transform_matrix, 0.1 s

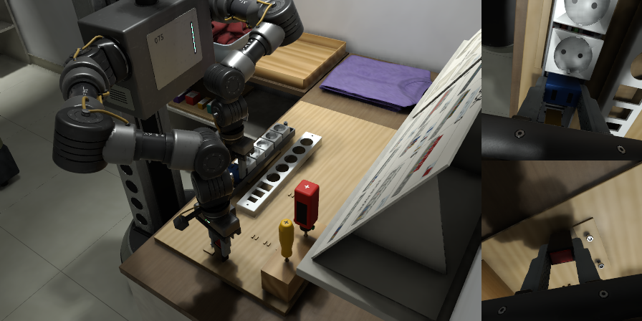R 506 -357 819, 0 0 -100, -97 26 0, 29. L 386 -112 822, 0 0 -100, 100 -5 0, 39. Base. Camera 971 -884 1659, -45 62 -64, 84 54 -7
right matrix: -0.261 -0.965 -0.004 0.506 -0.965 0.261 0.000 -0.357 0.001 0.004 -1.000 0.819; gripper: 0.029
left matrix: 0.049 0.999 0.002 0.386 0.999 -0.049 0.003 -0.112 0.003 0.001 -1.000 0.822; gripper: 0.039
base: 0.000 0.000 0.000

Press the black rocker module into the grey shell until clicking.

right matrix: -0.261 -0.965 -0.002 0.506 -0.965 0.261 -0.001 -0.357 0.001 0.002 -1.000 0.818; gripper: 0.000
left matrix: 0.050 0.999 0.000 0.387 0.999 -0.050 0.002 -0.113 0.002 0.000 -1.000 0.824; gripper: 0.001
